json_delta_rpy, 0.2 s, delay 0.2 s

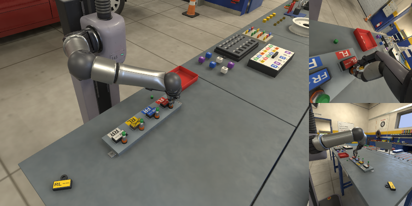R 450 21 900, 0 -1 -100, -38 93 -1, 8, tips 10 28 104, 20 48 105, 6 49 105, -8 36 47. Base. Camera 852 -548 1524, -49 55 -68, 72 69 4

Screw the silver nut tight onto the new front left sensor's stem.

{"arm": {"position": {"x": 0.1, "y": 0.2, "z": 1.0}, "rotation": {"roll": 0.3, "pitch": -0.2, "yaw": -2.5}, "grip": 0.00, "index": {"index_x": -0.1, "index_y": 1.0, "index_z": -0.1}}}
